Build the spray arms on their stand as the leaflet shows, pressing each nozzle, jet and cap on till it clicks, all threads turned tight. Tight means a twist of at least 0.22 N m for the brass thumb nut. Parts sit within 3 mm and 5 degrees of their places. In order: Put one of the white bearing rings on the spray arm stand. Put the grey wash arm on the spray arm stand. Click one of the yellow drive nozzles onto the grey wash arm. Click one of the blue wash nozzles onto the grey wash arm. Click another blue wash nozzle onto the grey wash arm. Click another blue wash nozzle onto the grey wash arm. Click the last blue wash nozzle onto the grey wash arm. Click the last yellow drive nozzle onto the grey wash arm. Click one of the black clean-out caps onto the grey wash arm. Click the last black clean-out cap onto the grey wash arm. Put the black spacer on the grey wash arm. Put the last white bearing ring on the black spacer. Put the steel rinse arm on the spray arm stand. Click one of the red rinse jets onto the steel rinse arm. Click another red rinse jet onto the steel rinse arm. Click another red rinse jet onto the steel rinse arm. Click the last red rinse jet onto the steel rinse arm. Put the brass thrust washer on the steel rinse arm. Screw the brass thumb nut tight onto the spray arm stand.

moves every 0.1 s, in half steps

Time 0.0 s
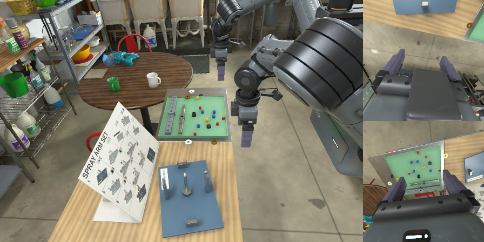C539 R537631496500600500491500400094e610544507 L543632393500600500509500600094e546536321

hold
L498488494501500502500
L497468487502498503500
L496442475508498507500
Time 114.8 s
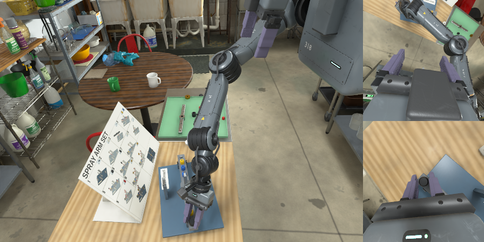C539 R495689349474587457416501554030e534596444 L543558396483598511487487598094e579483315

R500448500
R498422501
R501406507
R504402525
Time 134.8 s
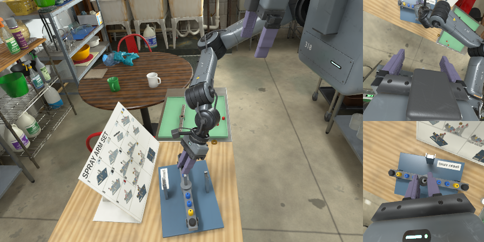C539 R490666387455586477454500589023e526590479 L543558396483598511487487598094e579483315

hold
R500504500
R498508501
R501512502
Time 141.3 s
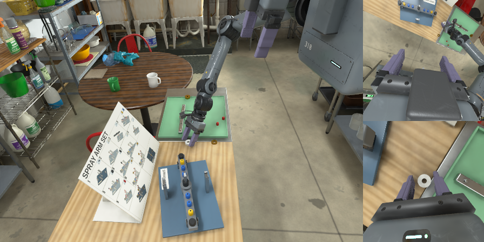C539 R493704462459586471443500582049e551590527 L543558396483598511487487598094e579483315

hold
hold
hold
hold
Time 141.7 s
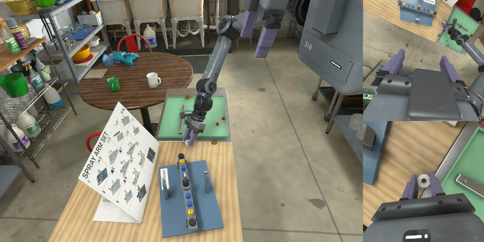C539 R493704462459586471442500582032e551590527 L543558396483598511487487598094e579483315

hold
hold
R500498500500500500496
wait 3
R499478498
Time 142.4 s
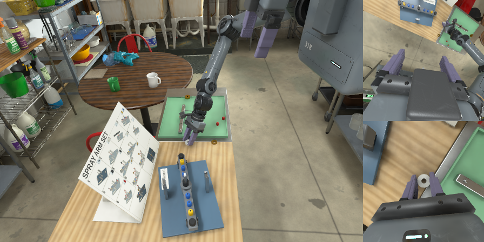C539 R493704462459586471442500582032e551590528 L543558396483598511487487598094e579483315

R499454493
R498434474
R498426451
R496434427
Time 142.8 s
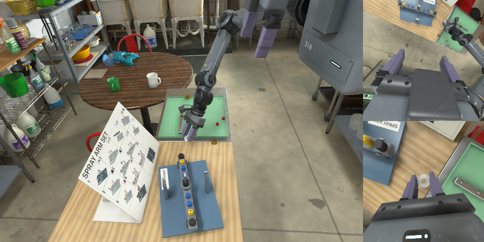C539 R493693458459586471442500582032e550585530 L543558396483598511487487598094e579483315

R496450410
R495458400500498500500
R495460400e453506446
R495460402500498500500
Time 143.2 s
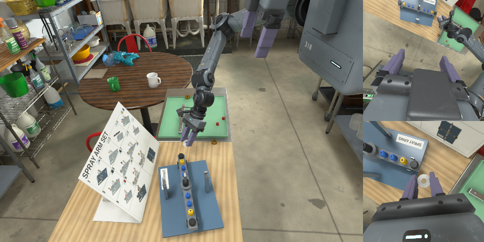C539 R492681435459586470442500581032e542586521 L543558396483598511487487598094e579483315

R497460401
R497460401499498498500
R495458400
R495458402500498500500
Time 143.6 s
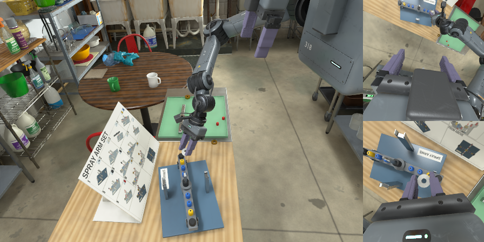C539 R491672413460586469441501580032e533588507 L543558396483598511487487598094e579483315

R495460402
R495462405
R496466410500498500500
R498492433
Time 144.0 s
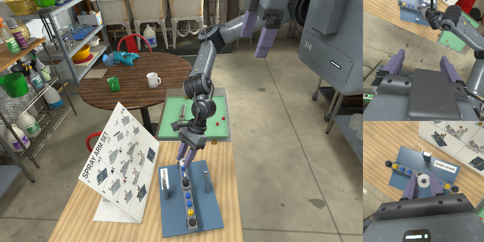C539 R490663392460586469440501580032e526588488 L543558396483598511487487598094e579483315

R501518462
R501518484
hold
hold
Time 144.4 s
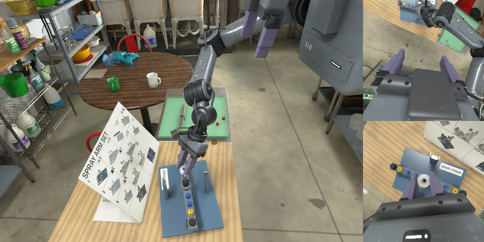C539 R490666387460586469439501579032e526589483 L543558396483598511487487598094e579483315

hold
R500506500
R500508503
R501510502
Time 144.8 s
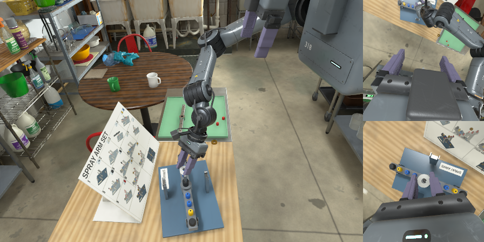C539 R490667387460586469439501579032e526590483 L543558396483598511487487598094e579483315

R500514500
R500520500
R500524500
R500528500
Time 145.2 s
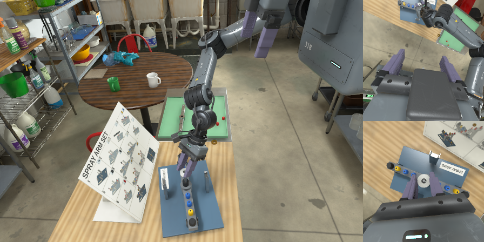C539 R490671388460586469439501579032e527591483 L543558396483598511487487598094e579483315

R500526500
R500516500
hold
hold
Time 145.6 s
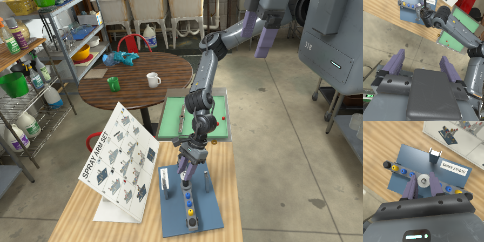C539 R490675387460586469439501579032e528593482 L543558396483598511487487598094e579483315

hold
R500518500
R500534500
R503534500
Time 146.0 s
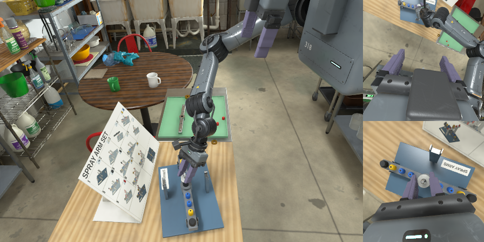C539 R490679387460586469439501579031e528594482 L543558396483598511487487598094e579483315

R501522502
R500512500
hold
R501502502
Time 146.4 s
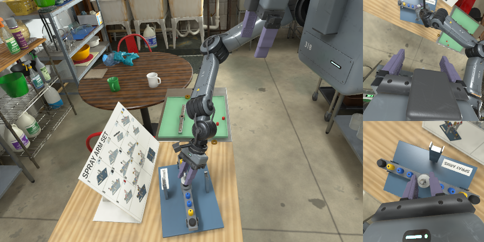C539 R490681387460586469439501579031e529595481 L543558396483598511487487598094e579483315

hold
hold
R500502500502500499511
hold
hold
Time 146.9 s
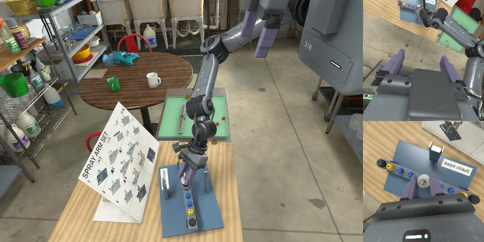C539 R490681387461586469439501579031e529595481 L543558396483598511487487598094e579483315

R501502502
hold
hold
hold
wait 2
